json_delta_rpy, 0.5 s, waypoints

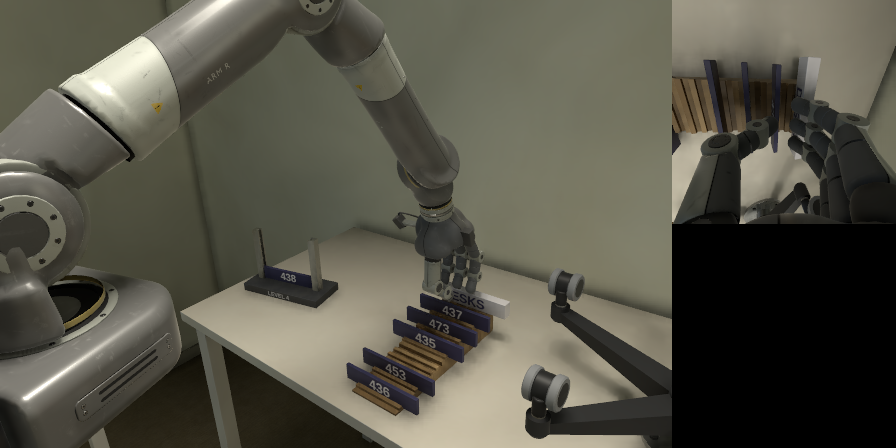R 710 -233 121, 26 -7 -96, 92 -28 27, 14, tips 0 -20 175, 30 18 178, 0 17 178, -30 17 178. Base. Camera -210 -495 652, 81 45 -38, 45 -89 -8

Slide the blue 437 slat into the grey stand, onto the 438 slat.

{"arm": {"position": {"x": -5.8, "y": 0.4, "z": -41.4}, "rotation": {"roll": -0.6, "pitch": -0.4, "yaw": 0.0}, "thumb": {"thumb_x": 0.0, "thumb_y": -0.2, "thumb_z": 0.0}, "index": {"index_x": 0.0, "index_y": -0.4, "index_z": -0.1}, "middle": {"middle_x": 0.0, "middle_y": -0.1, "middle_z": -0.1}, "ring": {"ring_x": 0.0, "ring_y": 0.1, "ring_z": 0.0}}, "base": {"forward": 0.2, "left": 0.0, "turn_left": 0.0}}
